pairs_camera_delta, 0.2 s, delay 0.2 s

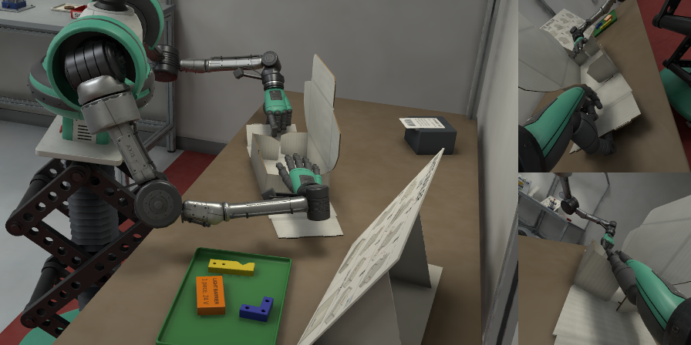R 74 59 1558, -19 46 87, 3 -88 48, 28, tips 51 106 74, 27 143 97, 5 153 102, -18 145 98, -39 122 87. L 34 -105 1874, -3 94 35, -17 -35 92, 27, tips 16 -18 107, 16 -76 108, 6 -44 74, -10 -40 66, -21 -39 60. Base. Camera 748, 4 -90 -44

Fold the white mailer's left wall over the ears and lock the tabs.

R: position x=-2 y=+13 z=+8 rotation rx=-0.3 ry=-0.5 rz=+1.1 grip=+2 thumb thumb_x=-1 thumb_y=-2 thumb_z=+3 index index_x=+0 index_y=+0 index_z=+0 middle middle_x=+0 middle_y=+0 middle_z=+0 ring ring_x=+0 ring_y=+0 ring_z=+0 little little_x=-1 little_y=+2 little_z=-3 | L: position x=+1 y=-2 z=-5 rotation rx=+0.0 ry=+0.9 rz=-1.8 grip=-8 thumb thumb_x=+1 thumb_y=-5 thumb_z=+0 index index_x=+1 index_y=+7 index_z=+0 middle middle_x=+0 middle_y=+0 middle_z=+0 ring ring_x=+0 ring_y=+0 ring_z=+0 little little_x=+0 little_y=+0 little_z=+0 | base forward=+0 left=+0 turn_left=+0.0
